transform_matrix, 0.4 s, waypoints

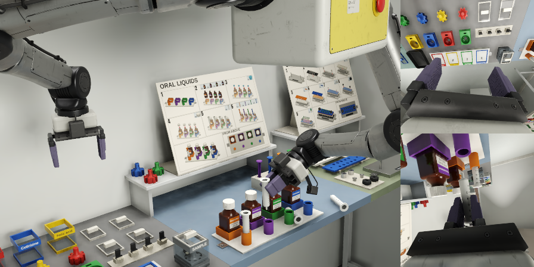R 218 -186 988, 38 74 -56, -89 45 0, 16. L 472 231 1159, 0 0 -100, -47 -88 0, 94. Base. Camera -389 795 1486, 63 -73 -28, -77 -64 -5
right matrix: -0.250 -0.892 0.376 0.218 -0.497 0.451 0.741 -0.186 -0.831 -0.001 -0.556 0.988; gripper: 0.016
left matrix: 0.882 -0.471 0.004 0.472 -0.471 -0.882 0.000 0.231 0.003 -0.002 -1.000 1.159; gripper: 0.094
base: 0.000 0.000 0.000

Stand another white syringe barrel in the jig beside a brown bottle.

right matrix: -0.231 -0.888 0.397 0.211 -0.454 0.459 0.763 -0.188 -0.860 -0.004 -0.510 0.965; gripper: 0.000
left matrix: 0.882 -0.471 0.005 0.472 -0.471 -0.882 0.001 0.231 0.004 -0.003 -1.000 1.158
